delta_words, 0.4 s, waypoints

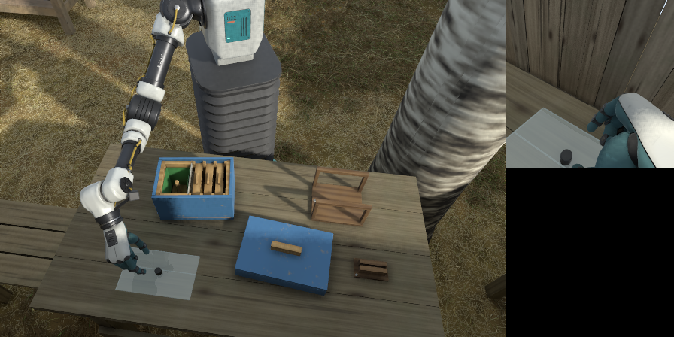R -300 955 389, 44 89 -7, 6 -11 -99, 29, tips 15 16 124, 15 77 125, 6 43 74, -10 40 66, -21 39 59. Base. Camera 1037, 1 80 60, 100 -1 0

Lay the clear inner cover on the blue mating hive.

R right 12 down 28 near 4 tipaway 6 cw 11 tipright 9 open 1t500501500i500500500m500500500r500500500l500500500 B500500500
